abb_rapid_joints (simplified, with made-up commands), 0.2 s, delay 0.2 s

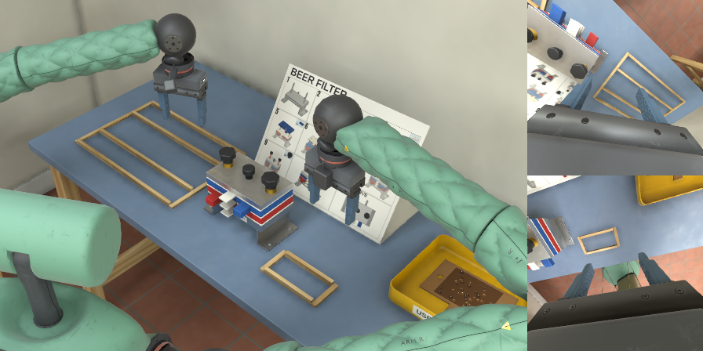R joints 147 66 -121 129 -61 94 83, 525 -325 253, 0 0 -100, -43 -90 0, 80. L joints 108 35 -83 103 108 -102 -110, 711 71 267, 0 0 -100, 2 100 0, 80. Torso joints 464. Camera -459 -528 1145, 73 26 -63, 32 -95 -1
T_ROB_R: MoveAbsJ [146.9,66.3,-121.5,128.7,-60.8,94.1,83.1], v10, fine, tool0;
T_ROB_R: g_MoveTo 79.5;
T_ROB_L: MoveAbsJ [107.6,34.7,-83.1,103.1,107.8,-102.5,-109.7], v10, fine, tool0;
T_ROB_L: g_MoveTo 79.5;
Set_torso [463.9];

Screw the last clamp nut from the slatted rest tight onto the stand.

T_ROB_L: MoveAbsJ [107.7,35.1,-83.1,103.1,107.9,-102.7,-108.7], v10, fine, tool0;
